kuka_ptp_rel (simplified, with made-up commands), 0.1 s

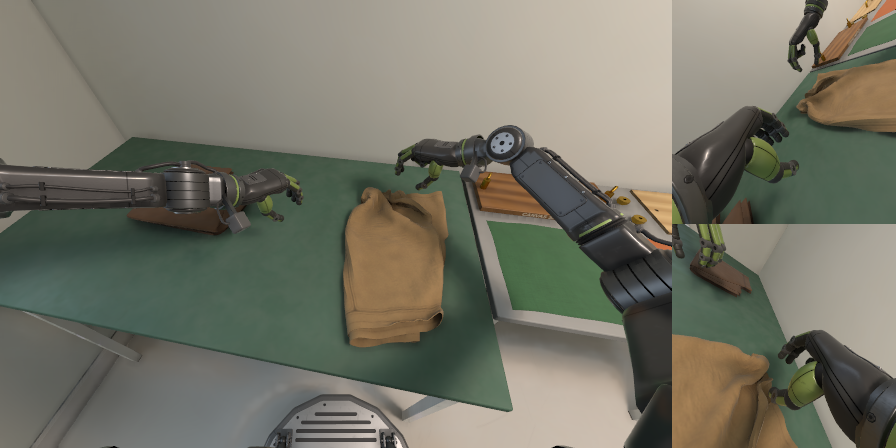R joints 62 44 -53 77 94 -50 -33, 627 -190 900, 22 26 -94, 61 72 34, 47, tips 15 15 124, 24 78 125, 6 78 125, -10 40 66, -22 39 60. L joints 112 49 -129 112 38 -13 63, 519 109 896, 25 -24 -94, -66 66 -35, 39, tips 15 -20 125, 21 -75 125, 4 -74 126, -13 -74 121, -28 -77 109. Torso joints 342. Base. Head 0 48. Camera 102 0 1309, 67 0 -75, 0 -100 0

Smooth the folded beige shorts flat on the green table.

R: PTP_REL {A1 0.16, A2 -0.63, A3 0.13, A4 -1.12, A5 0.56, A6 -0.48, A7 -1.21}
R: GRIP(37.4)
L: GRIP(39.8)
